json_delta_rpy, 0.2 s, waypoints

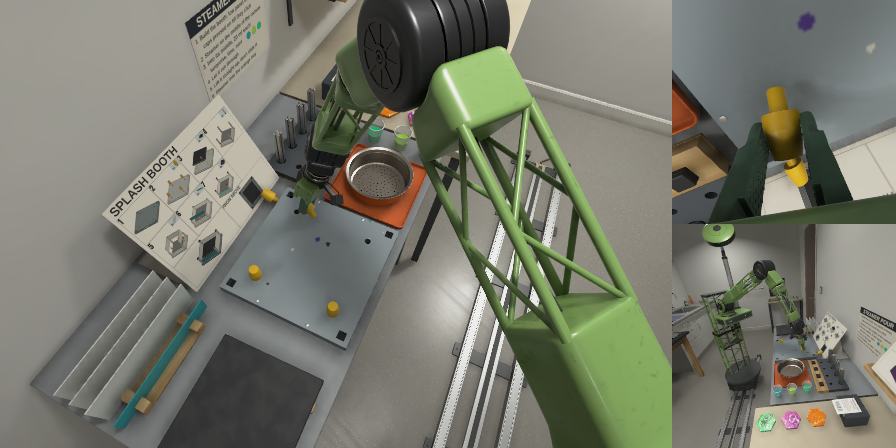R 946 119 70, 7 23 -97, -58 80 15, 29. Base. Camera 365 293 938, 49 -22 -84, -39 -92 2

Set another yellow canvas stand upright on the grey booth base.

{"arm": {"position": {"x": 4.0, "y": 3.9, "z": -0.4}, "rotation": {"roll": 4.8, "pitch": -4.0, "yaw": 5.8}, "grip": 0.00}, "base": {"forward": 0.1, "left": -0.1, "turn_left": 0.0}}
